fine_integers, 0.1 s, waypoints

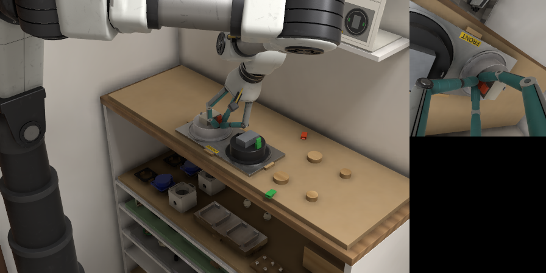R 470 -111 924, 3 49 -87, 2 87 50, 6, tips 0 -5 197, 11 2 198, -11 2 198. Base. Camera -375 -1000 1688, 56 63 -55, 74 -67 -2
47018,-11109,92437,384,30177,7997,588,0,-524,19656,1106,196,19839,-1133,227,19830,0,0,0

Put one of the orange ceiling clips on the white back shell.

47016,-11120,92437,382,30177,7995,0,0,-542,19638,148,53,19488,-231,130,19530,0,-29,0
